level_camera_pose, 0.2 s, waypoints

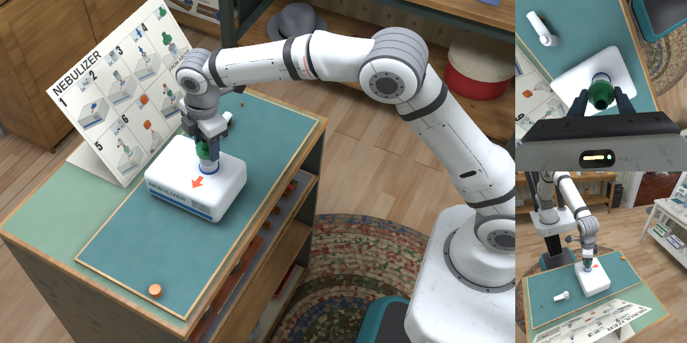R -124 939 809, -1 100 0, 61 1 -79, 49. Camera 1105, -1 79 62, 100 1 0
R469735452499600500561501421049

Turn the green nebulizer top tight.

R469735452498600500518501402039
